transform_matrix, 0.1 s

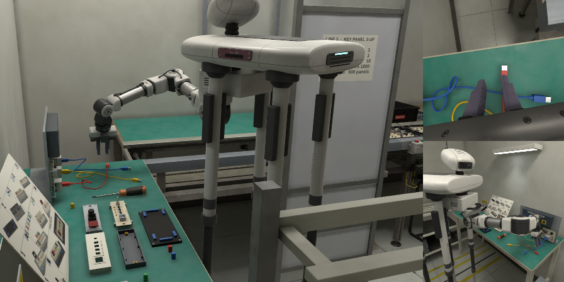R 714 208 78, 29 -13 -95, -42 -91 0, 25. Base. Camera -837 1259 677, 63 -72 -28, -75 -66 3
matrix: 0.862 -0.418 0.287 0.714 -0.397 -0.909 -0.131 0.208 0.316 -0.001 -0.949 0.078; gripper: 0.025
base: 0.000 0.000 0.000

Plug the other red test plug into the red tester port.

matrix: 0.768 -0.591 0.247 0.706 -0.561 -0.807 -0.184 0.195 0.308 0.002 -0.951 0.067
